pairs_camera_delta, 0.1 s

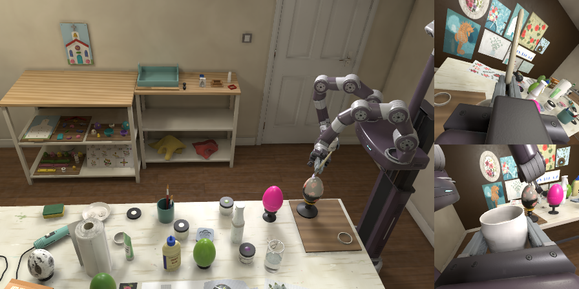R 663 7 2079, -8 61 -79, -100 -9 3, 73. L 494 122 1730, -29 55 -78, -91 -42 4, 11. Base. Camera 1407, 5 -80 -59

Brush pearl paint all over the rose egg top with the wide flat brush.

R: position x=+0 y=+0 z=+0 rotation rx=+0.1 ry=+0.0 rz=+0.0 grip=-10 | L: position x=+18 y=+2 z=-5 rotation rx=+3.6 ry=-7.3 rz=+9.1 grip=-11
